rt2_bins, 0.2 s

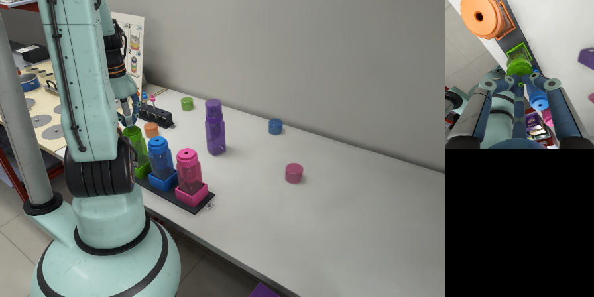R 199 203 193, 0 -3 -100, 49 -87 2, 5, tips 0 -9 146, 10 6 145, -10 5 145. Base. Camera -281 -507 671, 64 49 -59, 58 -81 -5

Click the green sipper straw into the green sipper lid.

0 128 128 136 128 128 128 255 128 128 128 128 128 128 128 128 128 128 128 128
